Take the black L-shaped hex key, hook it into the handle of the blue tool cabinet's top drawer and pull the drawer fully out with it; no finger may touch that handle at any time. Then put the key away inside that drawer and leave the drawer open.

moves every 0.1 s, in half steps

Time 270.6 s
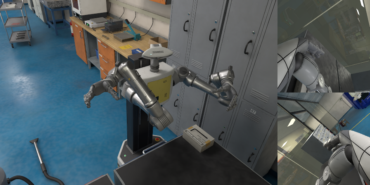C533 R464631436530506405405498470104t509490633i525612635m507613635r489613631e532686471 L614664486420504440442468575104t509510633i525388635m507387635r489387631e667727578

R500498502 L500498502
Ri499500500m500498500
Ri497500500m499479498r500489501
Ri494500500m498453484r499455493
Ri493500499m500443458r499438468
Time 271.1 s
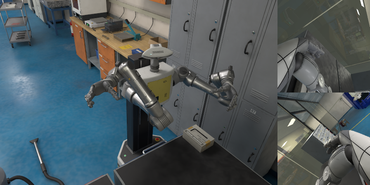C533 R464631436530506405405498470093t509490633i521612635m505586631r488593632e532686471 L614664486420504439442468575104t509510633i525388635m507387635r489387631e667727578

Rm501461455r500449443
Rm502485469r500478451
Rr501496479
Rm500499493r501500494
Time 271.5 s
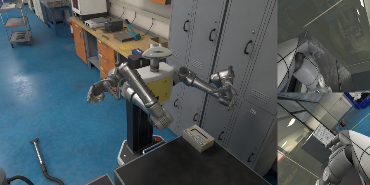C533 R464631436530506405405498470074t509490633i517612634m507547585r488543574e532686471 L614664486420504439442468575104t509510633i525388635m507387635r489387631e667727578

Rr501501497
Rm500500497
R497494504 L497494504
R497486504e502494500 L497486504e498490500
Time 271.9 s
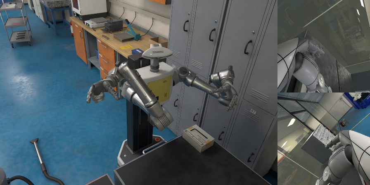C533 R464631436530506405405498470074t509490633i517612634m507547580r489544571e532686471 L614664486420504440442468575104t509510633i525388635m507387635r489387631e667727578

R497478504e504484501 L500476502e498480500
R499470504e504478501 L500468502e498472500
R499462504e504472501 L499464504e500466500
R500454502e502464500 L497454504e500458498
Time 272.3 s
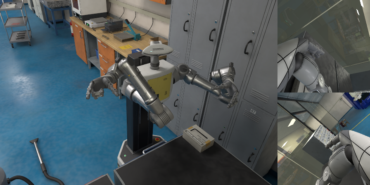C533 R464625436530506405405498470074t509490633i517612634m507547580r489544571e532680471 L614658486420504440442468575104t509510633i525388635m507387635r489387631e667721578

R498448502e502456500 L498448502e501452496
R497446504e502456500 L500446502e501452496
R497452504e502462500 L500452502e500456498
R499460504e504468501 L499458504e498462500
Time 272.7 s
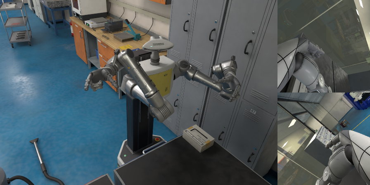C533 R463614436530506405405498470074t509490633i517612634m507547580r489544571e531670471 L614648486420504440442468575104t509510633i525388635m507387635r489387631e667711577

R500458502e504466501 L498458502e498460500
R500454502e504462501 L498454502e498458500
R499452504e504462501 L500452502e498456500
R497450504e504458501 L499450504e498454498
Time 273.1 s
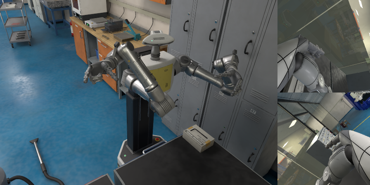C533 R464605436530506405405498470074t509490633i517612634m507547580r489544571e532661471 L614638486420504440442468575104t509510633i525388635m507387635r489387631e667702577

R497454504e504462501 L499454504e500458500
R500456502e504466501 L497456504e500460500
R500458502e504468501 L498458502e498462500
R500454502e504464501 L500454502e498458500
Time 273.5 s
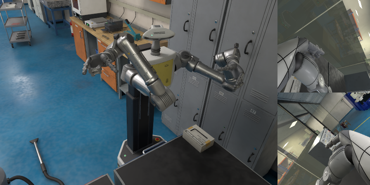C533 R464596436530506405405498470074t509490633i517612634m507547580r489544571e532652471 L614629486420504440442468575104t509510633i525388635m507387635r489387631e667693577

R497452504e504460501 L500452502e498456500
R497450504e504458501 L499450504e500454500
R497450504e504460501 L497450504e500454498
R499458504e504468501 L497458504e498460500
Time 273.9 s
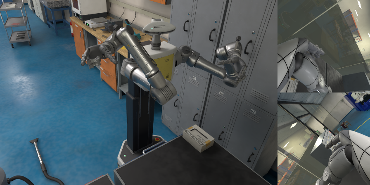C533 R464586436530506405405498470074t509490633i517612634m507547580r489544571e532642471 L614619486420504440442468575104t509510633i525388635m507387635r489387631e667683577

R499454504e504464501 L500454502e498458498
R500456502e504464501 L500454502e498458500
R497454504e504462501 L500454502e498458500
R497452504e504462501 L497452504e498456500
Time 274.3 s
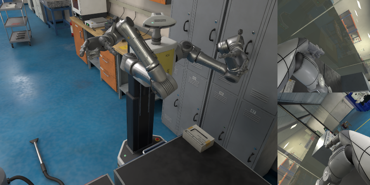C533 R464578436530506405405498470074t509490633i517612634m507547580r489544571e532633471 L614611486420504440442468575104t509510633i525388635m507387635r489387631e667674578

R497448504e504458501 L497450504e500454498
R499456504e504466501 L497456504e500458500
R499458504e504468501 L500458502e498460500
R500454502e504464501 L500454502e498458500
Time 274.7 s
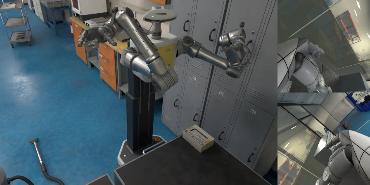C533 R464568436530506405405498470074t509490633i517612634m507547580r489544571e532624471 L614601486420504440442468575104t509510633i525388635m507387635r489387631e667664578

R498452502e504462501 L500452502e498456500
R497452504e504462501 L497452504e498456500
R497454504e504464501 L497454504e498458500
R499460504e506468501 L497458504e498462502
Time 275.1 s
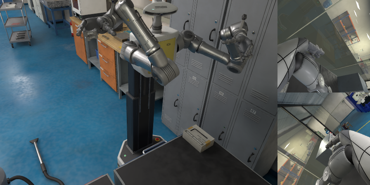C533 R464559436530506405405498470074t509490633i517612634m507547580r489544571e532614471 L614592486420504440442468575104t509510633i525388635m507387635r489387631e667655578

R499468504e506476501 L499466504e498468502
R500476502e504484501 L500476502e498478502
R500484502 L500486502
hold
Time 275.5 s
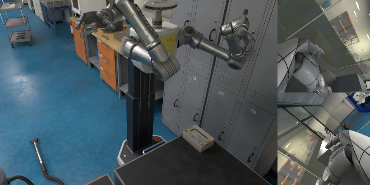C533 R464554436530506405405498470074t509490633i517612634m507547580r489544571e532609471 L614587486420504440442468575104t509510633i525388635m507387635r489387631e667650578

hold
R497496504
hold
hold
hold
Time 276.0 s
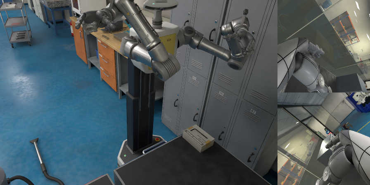C533 R464554436530506405405498470074t509490633i517612634m507547580r489544571e532609470 L614587486420504440442468575104t509510633i525388635m507387635r489387631e667650578

E494508
E479530
E461556
E451571
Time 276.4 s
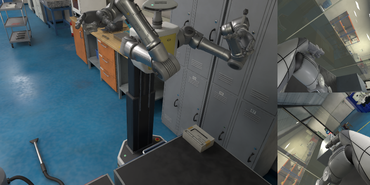C533 R464553436530506405405498470074t509490633i517612634m507547580r489544571e532609471 L614587486420504440442468575104t509510633i525388635m507387635r489387631e667650578

E456563
hold
hold
hold
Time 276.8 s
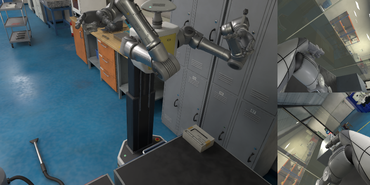C533 R464553436530506405405498470074t509490633i517612634m507547580r489544571e532609471 L614587486420504440442468575104t509510633i525388635m507387635r489387631e667650578

hold
hold
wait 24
R506498502492502506500t501504501i500492502
R516500501485502513500t501507501i499489502
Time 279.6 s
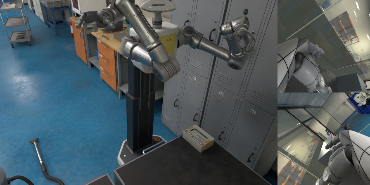C533 R465553436529504404405494471069t509493634i517607635m507547580r489544571e532610471 L614587486420504440442468575104t509510633i525388635m507387635r489387631e667650578

R526502501475504517500t502510501i500488501
R532502499469506521500t502510500i500489500
R538502500463508528500t501509500i500490496
R542502502459508532500t502509497i500490493
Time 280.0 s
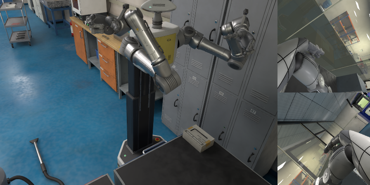C533 R472553436526487404406472479048t511505634i516591633m507547580r489544571e536629473 L614587486420504440442468575104t509510633i525388635m507387635r489387631e667650578

R542504504455506532500t502509494i500491490e471664523
R544504506455506532500t502510491i500491492e445668526
R544508508455504532500t502509491i500491496e427662531
R549508512453502532500t502509494i501490498e430644541
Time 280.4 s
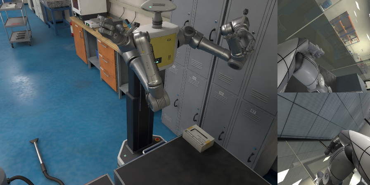C533 R481553437527465410415447495028t514518624i517579624m507547580r489544571e526660477 L614587486420504440442468575104t509510633i525388635m507387635r489387631e667649578

R553510518453500532500t501508497i501490499e440624547
R559512524453500532500t501506499i501494500
R563516533453498534500t501505500i501495500 L500498504
R566518543455496534500t501505500
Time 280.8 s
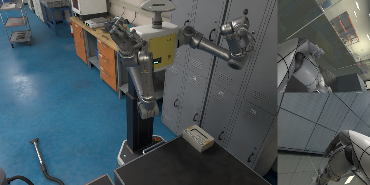C533 R494556442538446425430430515016t516526622i518570624m507547580r489544571e515681486 L614587486420504440442468575104t509510633i525388635m507387635r489387631e667650578

R566522547455494532500i500497500
R566526549453494532500t501504500
R568528551453496532500t501505500
R568530553453496532500t500502500i500498499
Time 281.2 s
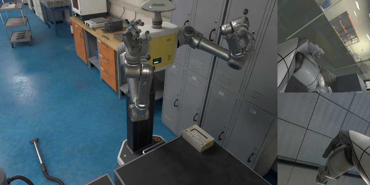C533 R507560452551436442444424533010t516531622i518568624m507547580r489544571e502693494 L614586486420504440442468575104t509510633i525388635m507387635r489387631e667649578

R568532555453496532500t500505499i501493498m500500498r500500498
R568536557453498532500t500501500i500499500m500501500r500499500
R568540557451498530500i500502500m500500501r500500501
R568542555451498528500r500500501
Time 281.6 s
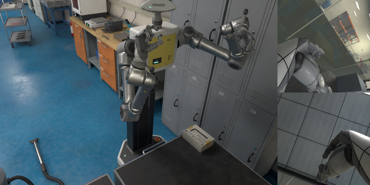C533 R524568465566433467460431560008t517533622i519567623m507547580r489543571e489697496 L614586486420504440442468575104t509510633i525388635m507387635r489387631e667650578

R568544551451498528500i500501500
R568548549449498528500
R566552549449500528500
R564554547449500526500
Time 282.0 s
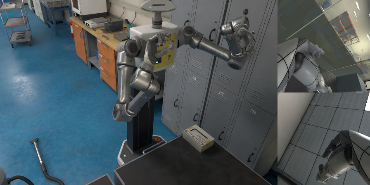C533 R538579476578438489472449581008t517533622i519568623m507547580r489544571e479694493 L614587485420504440442468575104t509510633i525388635m507387635r489387631e667650578

R564556543449498526500
R562558541449498524500
R560562538449496524500
R557564534449496524500
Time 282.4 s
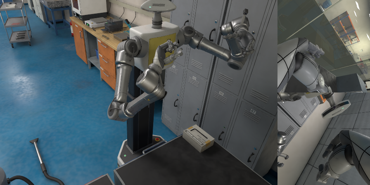C533 R551592485587451510476476594008t517533622i519568623m507547580r489544571e473688488 L614587486420504439442468575104t509510633i525388635m507387635r489387631e667650578

R555568530447494524500
R553570526447494522500
R549570522449492522500
R547570520449492522500
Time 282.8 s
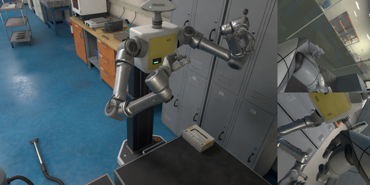C533 R561606490591468526473504596008t517533622i519568623m507547580r489544571e472679480 L614587486421504439442468575104t509510633i525388635m507387635r489387631e667650578

R543572516449490524500
R541574512449490524500
R536574508451490524500
R534574507451488524500e525452469
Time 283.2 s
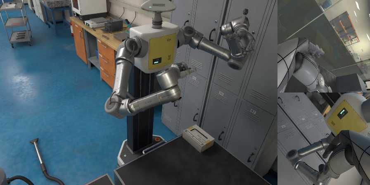C533 R570625492591498541462535586008t517533622i519568623m507547580r489544571e473669473 L614587486421504439442468575104t509510633i525388635m507387635r489387631e667649578

R528574503453486524500
R526574501453486524500
R524574497453484526500
R522572495453484526500
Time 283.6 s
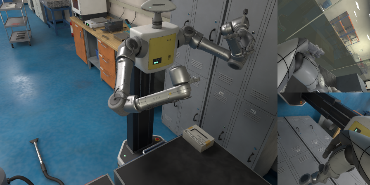C533 R575642492584527547446553565008t517533622i519568623m507547580r489544571e479660468 L614587486421504439442468575104t509510633i525388635m507387635r489387631e667649578

R520570493453484526500
R516568491455484526500e529436477
R514566489455484528500e527424475
R510564490455482528500e529418477
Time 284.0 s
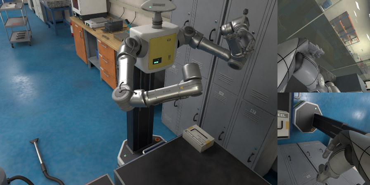C533 R578657490573553544431558543008t517533622i519568623m507547580r489544571e484647463 L614586486421504439442468575104t509510633i525388635m507387635r489387631e667649578

R508562490455482526500e535416481
R507560488455480526500e543420486
R507558488455480524500e554432492
R507554488455480524500e556434496
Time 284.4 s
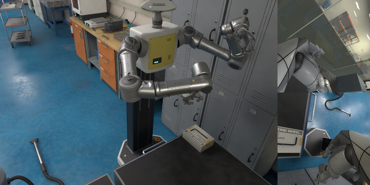C533 R580673486553579531416553510008t517533622i519568623m507547580r489544571e492631460 L614587486420504440442468575104t509510633i525388635m507387635r489387631e667649578

R508552490455478522500e560438499
R506548490455476522500e568440505
R506546492455476520500e564460509
R506542492457478520500e569462513
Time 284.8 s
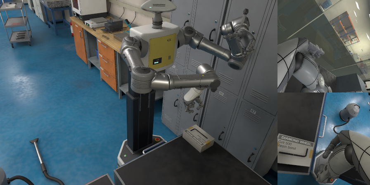C533 R581683482537592510410538481008t517533622i519568623m507547580r489544571e505620461 L614586486420504440442468575104t509510633i525388635m507387635r489387631e667649578

R504542494459478518500e571460517
R504538494463480516500e569472519
R504534494465480514500e565478521
R502530494469482513500e563476523
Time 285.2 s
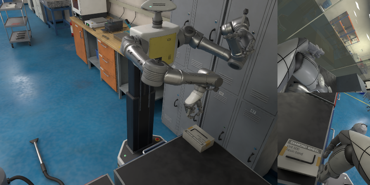C533 R581692480526596490411520459008t517533622i519568623m507547580r489544571e518613464 L614587486420504440442468575104t509510633i525388635m507387635r489387631e667649578

R500526496473484513500e555486522
R500522498476486511500e545496518
R500520498480488509500e541492518
R498516498482490507500e543482522
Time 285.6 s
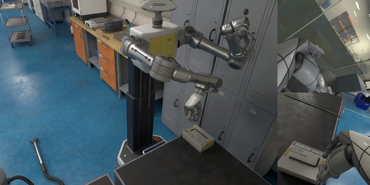C533 R582697478520595477414506449008t517533622i519568623m507547580r489544571e528610468 L614587486420504440442468575104t509510633i525388635m507387635r489387631e667649578

R498512498486492505500e537488520
R500508500488494505500
R498504500
hold
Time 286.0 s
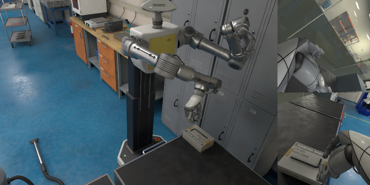C533 R582699478519594471416500445008t517533622i519568623m507547580r489544571e533608471 L614586486420504440442468575104t509510633i525388635m507387635r489387631e667649578

hold
hold
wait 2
R496498502
R494498502
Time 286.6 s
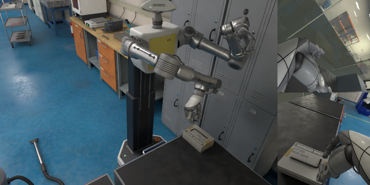C533 R582699478519594471416500446008t517533622i519568623m507547580r489544571e533608471 L614587486420504440442468575104t509510633i525388635m507387635r489387631e667649578

hold
hold
hold
R502508496
R505520488
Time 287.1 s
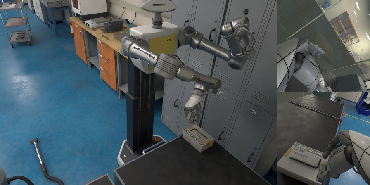C533 R582699477519594471416500446008t517533622i519568623m507547580r489544571e533609471 L614586486420504440442468575104t509510633i525388635m507387635r489387631e667649578

R507530482
R507534482
R507534486
R504530490
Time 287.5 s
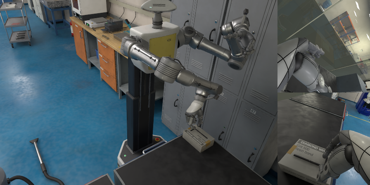C533 R584706474518594471416500446008t517533622i519568623m507547580r489544571e534614472 L614587486420504439442468575104t509510633i525388635m507387635r489387631e667649578

R500522494
R498514498
R498506500
hold
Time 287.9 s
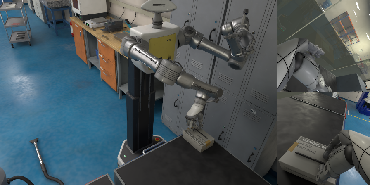C533 R584710472518594471416500446008t517533622i519568623m507547580r489544571e535616472 L614586486420504440442468575104t509510633i525388635m507387635r489387631e667649578

hold
R498502502
R498506502
R498508502
R496512500t500500501i499501501
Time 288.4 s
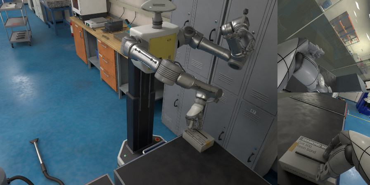C533 R584710473519594471416500446007t517534621i519568623m507547580r489544571e535617472 L614586486420504440442468575104t509510633i525388635m507387635r489387631e667649578

R496498500t500499501
Rt500502500i500498500m500500499r500500499
Rt500506499i501494498m500500496r500500497
Rr500500497
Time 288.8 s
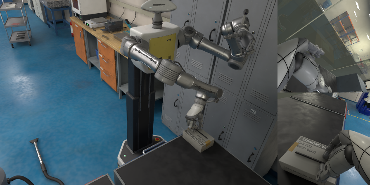C533 R584710472519594471416500446004t517536621i519565622m507547579r489544570e535616472 L614587486420504440442468575104t509510633i525388635m507387635r489387631e667650578

Rt500505499m500500496r500500497
Rt500502499m500500497r500500497
R498498502t499494501i499506502m500500502r500500503
R498500502m500499504
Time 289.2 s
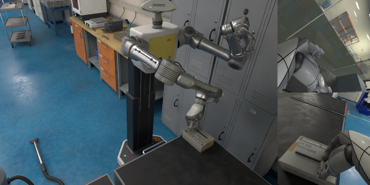C533 R584710473519594471416500446000t518538621i519563622m507547575r489543567e535616472 L614586486420504440442468575104t509510633i525388635m507387635r489387631e667649578

R498502502r500500504
Rm500500502
Rt499498502i499503502m500501502
Rt499497502
hold
Rt500501501i500498501
R496504500t500504501i500496501
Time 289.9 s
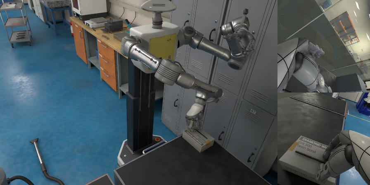C533 R584710473519594471416500446006t517535622i518567623m507547580r489543571e535616472 L614586486420504440442468575104t509510633i525388635m507387635r489387631e667650578

hold
R498506500t501505500i501495500
R498506500t501505500i501495500
Rt501505500
